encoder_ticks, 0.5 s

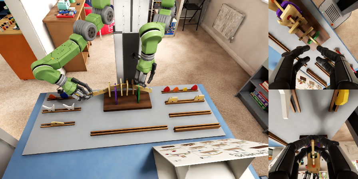R joints 34 -6 73 17 163 136 -82, 455 -291 85, 0 65 -76, -100 0 0, 0, tips 18 -5 145, 18 4 145, -18 7 146, -18 -8 146. L joints -25 -13 89 35 56 -142 36, 475 13 190, 0 -1 -100, -71 70 -1, 17, tips 18 16 146, 18 -17 146, -18 -17 146, -18 16 146. Torso joints 756. Base. Camera 987 -115 698, -67 10 -74, 11 99 4
2438,1978,2883,2247,3903,3594,1117,0,18,-5,145,18,4,145,-18,7,146,-18,-8,146,1767,1897,3058,2444,2684,434,2455,17,18,16,146,18,-17,146,-18,-17,146,-18,16,146,756,0,0,2048

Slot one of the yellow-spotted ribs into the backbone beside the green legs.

2438,1978,2882,2247,3903,3593,1118,0,18,19,131,18,-29,121,-18,-30,120,-18,26,122,1895,1816,3048,2489,2622,519,2504,17,18,16,146,18,-17,146,-18,-17,147,-18,17,146,756,0,0,2048
